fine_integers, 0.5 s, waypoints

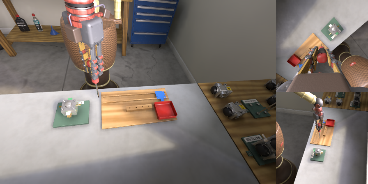R 596 93 279, 0 0 -100, -61 -79 0, 31. Camera 952 172 601, -61 17 -77, 12 98 13
59606,9306,27870,-29732,10100,-24,3068

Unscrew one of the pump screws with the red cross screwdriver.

59188,3406,27912,-19337,24746,8,2159
